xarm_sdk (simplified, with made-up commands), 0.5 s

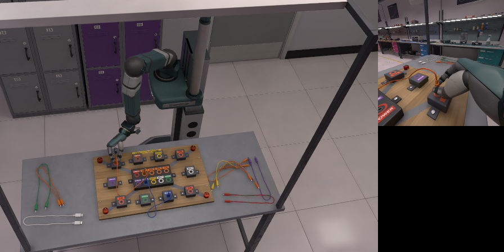R 391 403 67, 5 71 -70, 97 15 21, 0, tips 17 36 124, 16 58 125, 7 45 63. Base. Camera 459 1627 1846, -22 -60 -77, -97 22 10
arm.set_servo_cartesian([390.6, 403.0, 66.6, 163.1, -42.9, 110.3])
arm.set_gripper_position(0)
arm.move_thumb(16.6, 36.4, 123.9)
arm.move_index(16.4, 57.9, 125.1)
arm.move_middle(6.8, 44.8, 63.0)
base.move(0.0, 0.0, 0.0)

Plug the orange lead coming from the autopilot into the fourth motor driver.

arm.set_servo_cartesian([393.3, 401.1, 62.8, 163.1, -42.7, 110.1])
arm.move_thumb(14.5, 50.3, 118.9)
arm.move_index(18.9, 42.7, 119.5)
arm.move_middle(6.7, 44.9, 63.8)
